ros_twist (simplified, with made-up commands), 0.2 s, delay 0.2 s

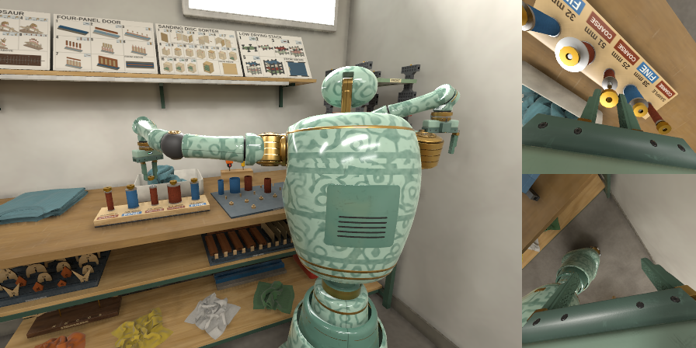R 319 -419 267, 0 0 -100, 0 -100 0, 110. L 268 763 158, 0 1 -100, -78 62 1, 30. Base. Camera -737 209 445, 96 7 -26, 7 -100 -1

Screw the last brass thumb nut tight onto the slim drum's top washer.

right_twist: {linear: {x: 0.000, y: 0.000, z: 0.000}, angular: {x: 0.00, y: 0.00, z: 0.00}}
right_gripper: {position: 0.110}
left_twist: {linear: {x: 0.001, y: 0.002, z: -0.028}, angular: {x: 0.00, y: 0.00, z: 0.00}}
left_gripper: {position: 0.020}
cmd_vel: {linear: {x: 0.000, y: 0.000}, angular: {z: 0.00}}
